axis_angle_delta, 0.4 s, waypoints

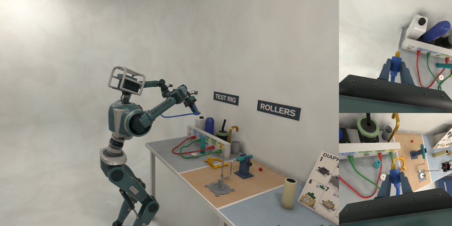R 525 -177 346, 34 -46 -82, 0 -87 49, 24. L 530 255 350, 48 0 -88, 1 -100 1, 25. Base. Camera -388 -1538 718, 44 87 -23, 89 -45 1

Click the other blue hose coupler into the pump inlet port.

right position: 2.1 7.4 -10.9; rotation: -0.05 0.24 0.97 0.1; gripper: 0.1
left position: 1.6 -8.3 -12.2; rotation: 0.65 0.30 -0.69 0.1; gripper: 0.0
base: 0.0 0.0 0.0
